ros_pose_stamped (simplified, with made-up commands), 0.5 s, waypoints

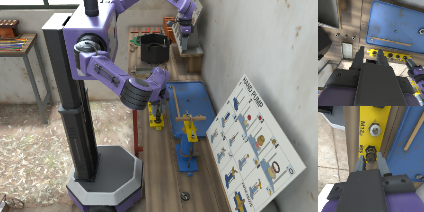R 351 -149 67, 0 0 -100, 91 41 0, 34. L 486 187 270, 0 0 -100, 9 -100 0, 36. Base. Camera 339 -1198 931, 1 79 -62, 100 0 2
right_pose: {position: {x: 0.3510, y: -0.1494, z: 0.0675}, orientation: {x: -0.542, y: -0.840, z: 0.001, w: 0.001}}
right_gripper: {position: 0.0341}
left_pose: {position: {x: 0.4857, y: 0.1866, z: 0.2704}, orientation: {x: 0.999, y: 0.046, z: 0.001, w: 0.002}}
left_gripper: {position: 0.0365}
base: {forward: 0.0000, left: 0.0000, turn_left: 0.000}

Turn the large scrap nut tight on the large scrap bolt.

right_pose: {position: {x: 0.3504, y: -0.1499, z: 0.0678}, orientation: {x: 0.083, y: -0.997, z: -0.001, w: 0.001}}
left_pose: {position: {x: 0.4864, y: 0.1866, z: 0.2694}, orientation: {x: 0.999, y: 0.045, z: 0.001, w: 0.001}}
base: {forward: 0.0001, left: 0.0000, turn_left: 0.000}
